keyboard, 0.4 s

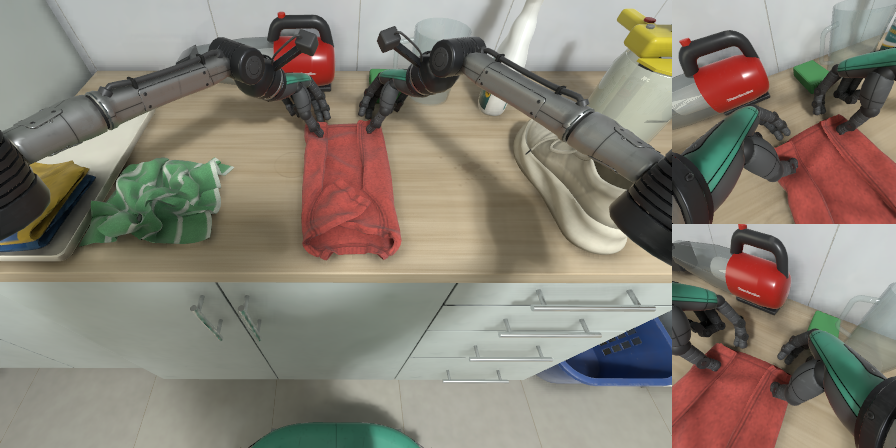R 67 395 571, -44 90 -6, -11 1 99, 37, tips 15 21 124, 24 73 125, 7 73 125, -10 41 65, -21 39 59. L -31 395 558, 45 89 -6, -11 -1 -99, 38, tips 15 -20 124, 24 -73 125, 7 -73 125, -10 -41 65, -22 -39 60. Base. Head 0 46. Camera 1293, 0 80 61, 100 0 0

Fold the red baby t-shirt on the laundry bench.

R> s4 k1 x28 thumb 1 16 -4 index -1 -9 -2 middle -1 -9 -2 ring 0 0 -4 little 0 0 -4 L> s4 k1 x27 thumb 1 -16 -3 index -1 7 -1 middle 0 8 -2 ring 0 0 -4 little 1 -1 -3
